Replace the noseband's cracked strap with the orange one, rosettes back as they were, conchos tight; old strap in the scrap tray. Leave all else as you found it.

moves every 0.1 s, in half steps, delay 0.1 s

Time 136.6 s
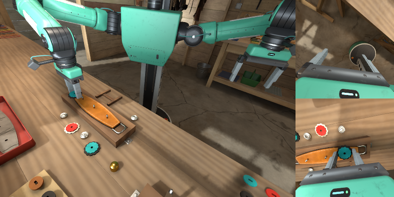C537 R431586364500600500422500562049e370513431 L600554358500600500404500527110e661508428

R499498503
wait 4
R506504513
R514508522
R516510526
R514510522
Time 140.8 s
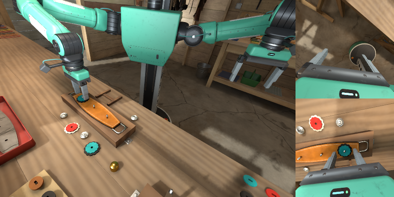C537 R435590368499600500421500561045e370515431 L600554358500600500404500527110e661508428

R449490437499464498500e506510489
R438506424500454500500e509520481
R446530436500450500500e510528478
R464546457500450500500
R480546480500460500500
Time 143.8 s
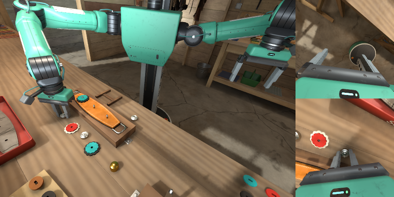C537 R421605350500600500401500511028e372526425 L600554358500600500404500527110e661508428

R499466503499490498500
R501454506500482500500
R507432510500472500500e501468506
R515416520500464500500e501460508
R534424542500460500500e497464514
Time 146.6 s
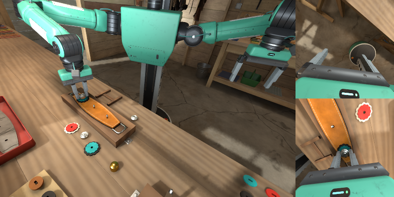C537 R435592369500600500421500438028e368520431 L600554358500600500404500527110e661508428

R499500503500500500500
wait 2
R499500503500550500500
R499500503500600500500e507492495
R499500503500620500500
R499500503501622502500
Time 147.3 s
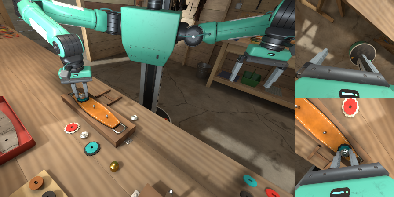C537 R435592369500600500402500480028e368519431 L600554358500600500404500527110e661508428

R499500503501622502500e505490496
R496500502500624500500
R496500502500624500500e505488498
R496500502501622502500
R495500502501622502500
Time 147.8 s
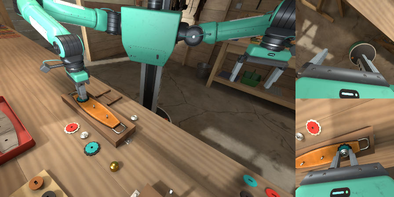C537 R436592369500600500439500580028e369516431 L600555358500600500404500527110e661508428

R495500504501622502500e504488498
R495500504501622502500
R495500504501624502500e505484498
R495500504501624502500
R496500506501624502500e507484497
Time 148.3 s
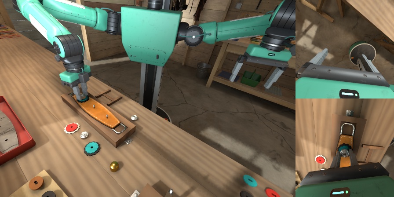C537 R436592368500600499545500589028e370513431 L600555358500600500404500527110e661508428

R494500507503622501500
R494500507503622501500e509484496
R496500506501622502500e509482496
R496500506501624502500
R496500506503622501500
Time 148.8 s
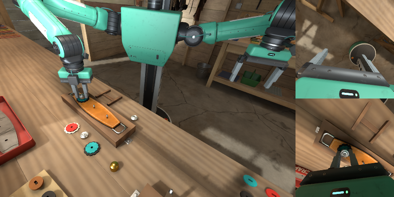C537 R435592368500600499599500486028e372508430 L600554358500600500404500527110e661508428

R496500506503622501500e511482495
R496500506501624502500
R498500505501622502500
R498500505501622502500e513478494
R498500505503622501500
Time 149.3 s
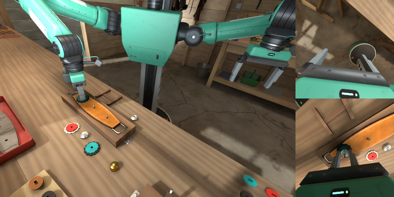C537 R435592368500600499541499409027e374505430 L600554358500600500404500527110e661508428

R498500505503622501500
R498500505503616501510e515478495
R498500505500574500508
R498498505500528500500
hold
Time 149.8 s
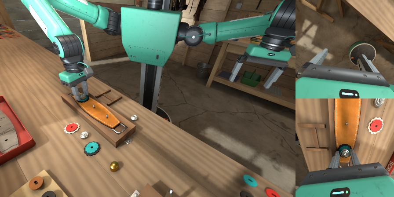C537 R435592369500600499455500411035e377499430 L600554358500600500404500527110e661508428

hold
hold
hold
R499500503500450500500
R499500503500400500500
R498498501500378500500e488524499
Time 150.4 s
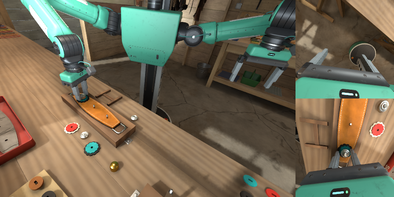C537 R435592369500600500489500401035e375501430 L600554358500600500404500527110e661508428

R498498501500378500500
R499498503500378500500
R499500503499376498500e493520499
R499498503499378498500
R499498503500378500500
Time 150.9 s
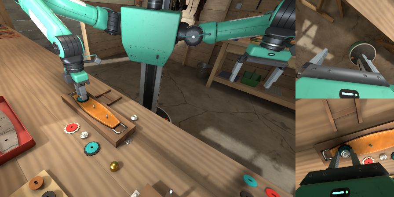C537 R435592369500600500585500447035e373506430 L600554358500600500404500527110e661508428

R499500503500378500500e495518498
R498498501499378498500
R499498503499378498500
R499498503500376500500e497516497
R499500503500378500500
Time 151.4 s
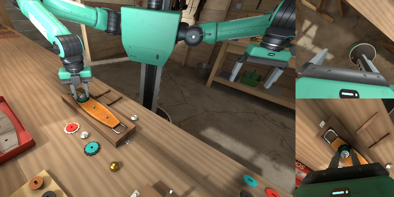C537 R435592369500600500590500543035e371510431 L600554358500600500404500527110e661508428

R501500502499378498500e496514500
R499500503499378498500
R498496501500378500500
R499498503500378500500e500512496
R499500503500378500500
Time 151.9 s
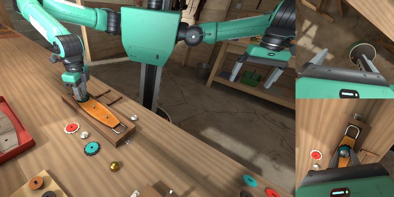C537 R435592369500600500500500600035e370514431 L600554358500600500404500527110e661508428

R499498503499378498500
R499498503499376498500e499512498
R499498503500376500500
R499498503500378500500
R499500503500378500500e499510498
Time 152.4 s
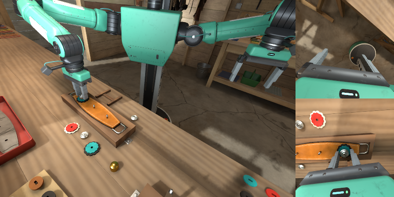C537 R435592369500600500410500543035e369517431 L600554358500600500404500527110e661508428

R498500501500378500500
R499498503500378500500
R499498503499384498465e501508497
R499498503499426498500
R499498503500472500500
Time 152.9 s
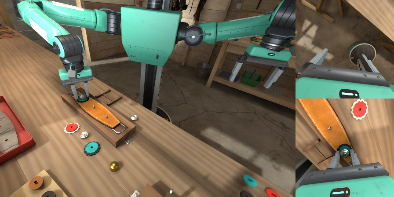C537 R435592369500600500420500440028e368519431 L600554358500600500404500527110e661508428

hold
hold
hold
R499498503500550500500
R499498503500600500500
R499498503500622500500e507490495
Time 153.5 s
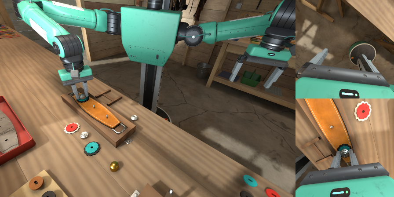C537 R435592369500600500414500449028e368519431 L600554358500600500404500527110e661508428

R499498503500622500500
R498498501501622502500
R496498502501622502500e507490495
R496498502501624502500
R496498502499624503500e505486498
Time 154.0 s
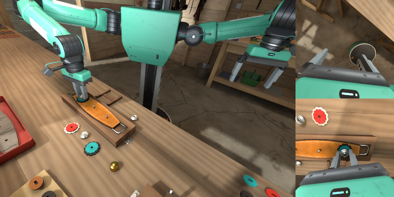C537 R435592369500600500416500555028e369517431 L600555358500600500404500527110e661508428

R495498502499624503500
R495498504501622502500e505486498
R495498504501622502500
R495498504501622502500
R495498504501624502500e507484497
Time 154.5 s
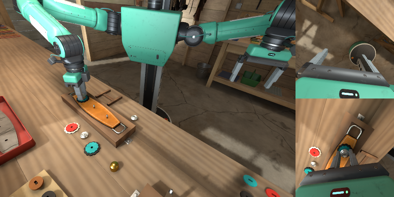C537 R436592368500600500513500599028e370514431 L600555358500600500404500527110e661508428

R496498506501624502500
R494498507503622501500
R494498507503622501500e507484497
R497498508501624502500e509480496
R497498508501624502500
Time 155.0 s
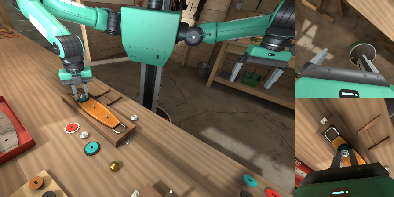C537 R435592368500600500595500531028e371510430 L600555358500600500404500527110e661508428

R497498508503622501500e509482496
R497498508502622499500
R497498508503622501500
R499498507503624501500e513480494
R498498505501624502500
